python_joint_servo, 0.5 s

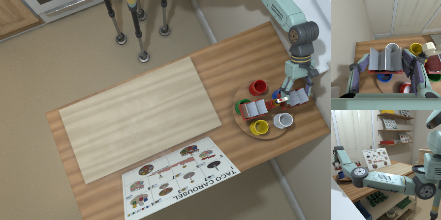R joints -20 96 70 56 95 63 2, 1011 -195 184, 58 -45 -67, -61 -79 0, 80. Torso joints 620. Base. Camera 732 -678 1120, -10 14 -99, 80 60 0
arm.servo_j([-0.341, 1.678, 1.216, 0.973, 1.659, 1.091, 0.028])
arm.gripper.move(0.080)
torso.move(0.620)
base.move(0.000, 0.000, 0.000)

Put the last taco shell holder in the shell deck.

arm.servo_j([-0.323, 1.695, 1.219, 0.943, 1.655, 1.113, 0.028])
arm.gripper.move(0.071)
